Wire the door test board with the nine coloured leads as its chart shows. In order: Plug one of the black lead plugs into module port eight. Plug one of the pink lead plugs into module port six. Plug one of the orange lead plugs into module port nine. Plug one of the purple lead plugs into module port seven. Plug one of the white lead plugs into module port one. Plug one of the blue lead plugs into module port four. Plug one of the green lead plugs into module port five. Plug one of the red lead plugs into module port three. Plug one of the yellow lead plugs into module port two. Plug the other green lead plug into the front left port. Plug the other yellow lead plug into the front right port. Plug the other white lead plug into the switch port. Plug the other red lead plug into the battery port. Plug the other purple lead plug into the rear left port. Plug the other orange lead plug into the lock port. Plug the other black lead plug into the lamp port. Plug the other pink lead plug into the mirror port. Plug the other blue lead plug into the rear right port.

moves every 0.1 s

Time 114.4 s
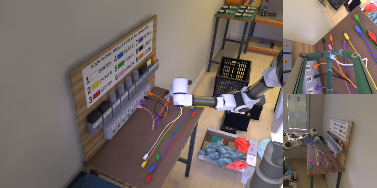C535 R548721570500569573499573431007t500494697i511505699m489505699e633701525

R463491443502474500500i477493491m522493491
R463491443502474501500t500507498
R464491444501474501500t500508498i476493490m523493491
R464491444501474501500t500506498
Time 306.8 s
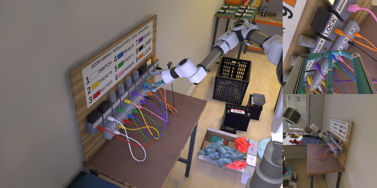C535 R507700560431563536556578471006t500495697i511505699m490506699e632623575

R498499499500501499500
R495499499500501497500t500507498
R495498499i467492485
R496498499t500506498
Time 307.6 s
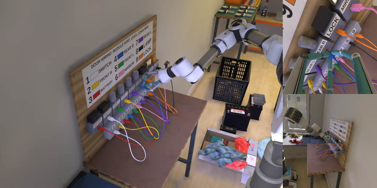C535 R504701561433565536558576470006t500495698i511506699m490506699e628622574

R493498503t500505498
R494498502
hold
R496498501t500504499
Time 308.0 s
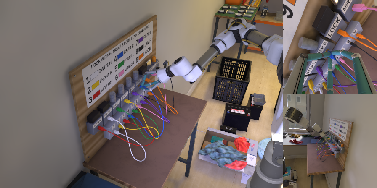C535 R503701562433565536558576470006t500496697i511507699m490507699e627622574

hold
hold
Rm533491485
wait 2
R496498501
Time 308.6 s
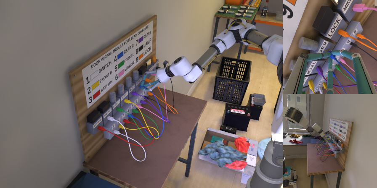C535 R502701562433565536558576470006t500496697i511507699m490507699e627622574

R495498502
R493498503
R492498504
R492498504
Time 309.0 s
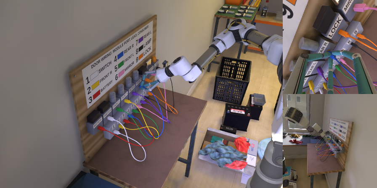C535 R502701562433565536558576470007t500498697i511509699m490509699e627622573

R492498504
hold
R493498503
hold
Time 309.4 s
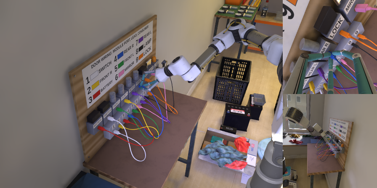C535 R501700563433565536558576470007t500498697i511509699m490509699e626622573

Rm532489485
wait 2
R499499500t500501500i482494494m517494494
R501499499t500499500i500500501m500500501
R501499498i501500500m499500500e506512501
Rt500498500i501501500m499501500e509521501
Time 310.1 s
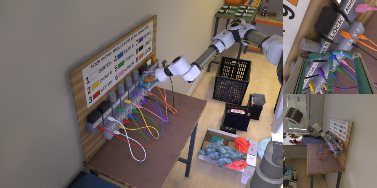C535 R501700563433565536558576470010t500497697i513510700m489510700e626622573

Rt500497500i501501499m499501499e513530501
Rt500497500i501501499m498501499e514533500
Rt500490501i504502499m496502500e514534499
Rt500490502i504501500m497500501e512534497
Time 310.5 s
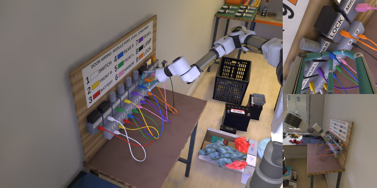C535 R501700563433565536558576470020t500489697i516511699m486511699e629631573

Rt500492502i503500500m498498500e512534496
Rt500496501i499498500m500498500e512535495
Rt500496501i498498500e510535493
Re509535492
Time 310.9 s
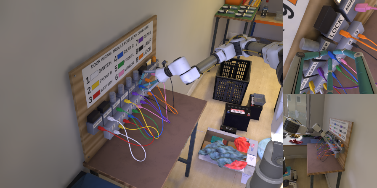C535 R501700563433565536558576470022t500485698i517510699m485509699e632642572

Rt500496501e509536490
Rt500495502e508538488
Re507538486
Rt500494502e506539484
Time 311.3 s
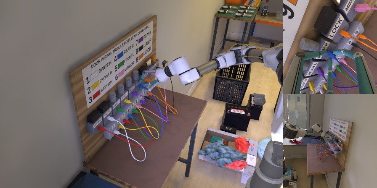C535 R501700563433565536558576470022t500484699i516509699m485509699e634653568

Re505540482
Re504541479
Rt500493501e503542477
Rt500493502e501543473
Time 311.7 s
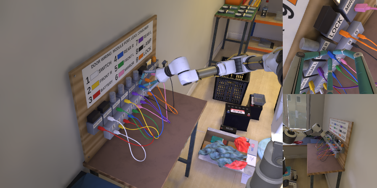C535 R501700563433565536558576470022t500484699i516509699m485509699e636666562

Rt500492502m499500500e500543470
R504492497t500486502i505503500m494503500e501533475
R511482494500500500500t500478501i510506500m490505500e504517487
R525472486t500471500i514508500m486508500e513504500
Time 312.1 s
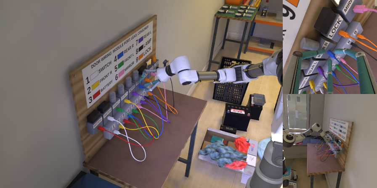C535 R502699562433565536558576470035t500476699i521512699m479512699e636677554

R540467478t500473500i511506500m489506500
R554469470t500485500
R563472465t500505500
R565475464t500512500e541491511
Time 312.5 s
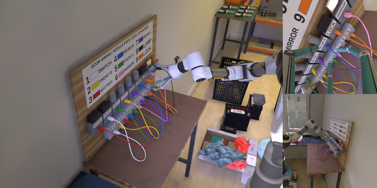C535 R519689554433565536558576470065t500456700i531518699m469518699e644675557

R564477465e539491508
R555480469t500505500e533491507
R542483474e521512491
R529489482e509535470
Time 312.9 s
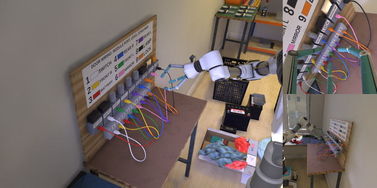C535 R535683545433565536558576470060t500463700i531518699m469518699e655674559

R517494489e503538467
hold
hold
hold
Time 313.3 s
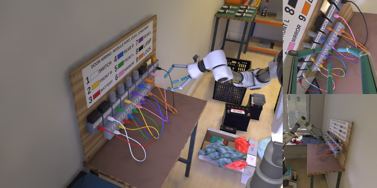C535 R538682543433565535558576470060t500464700i531518699m469518699e655684551

hold
hold
hold
hold
